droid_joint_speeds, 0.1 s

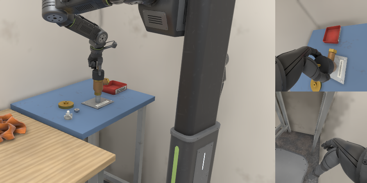R joints -19 10 -4 29 -31 29 58, 107 -242 635, -7 36 -93, 98 -15 -13, 81, tips 13 -10 103, 18 89 104, 3 90 105, -11 90 102, -24 88 86. L joints 74 35 -111 107 45 -54 65, 433 78 981, -24 11 -96, -87 42 27, 54, tips 12 -7 104, 20 -73 106, 6 -74 105, -8 -34 51, -17 -33 46. Torso joints 932. Base. Camera -701 929 1402, 67 -66 -34, -69 -72 6

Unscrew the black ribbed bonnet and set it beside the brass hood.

[0.01, 0.00, 0.00, -0.02, 0.00, 0.01, -0.01, 0.00, 0.000, 0.000, 0.000, 0.000, 0.000, 0.000, 0.000, 0.000, 0.000, 0.000, 0.000, 0.000, 0.000, 0.000, 0.000, -0.08, -0.29, 0.08, -0.09, 0.07, -0.98, 2.11, 0.50, 0.000, 0.000, 0.000, 0.000, 0.000, 0.000, 0.000, 0.000, 0.000, 0.000, 0.000, 0.000, 0.000, 0.000, 0.000, 0.001, 0.000, 0.000, 0.00]
